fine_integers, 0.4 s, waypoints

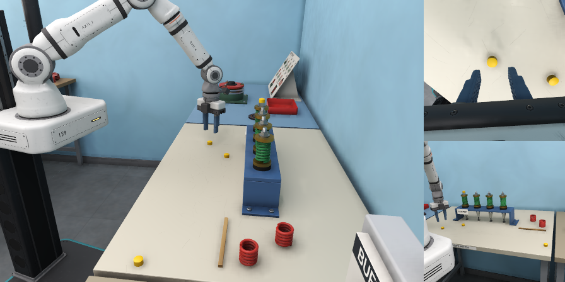R 505 393 71, -1 -1 -100, 95 -32 0, 42. Base. Camera 928 -724 507, -32 87 -38, 94 35 1
50470,39257,7141,25495,18326,-130,4224,0,0,0

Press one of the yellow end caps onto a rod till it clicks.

50099,39290,3443,25429,18447,1,4224,-29,1,0
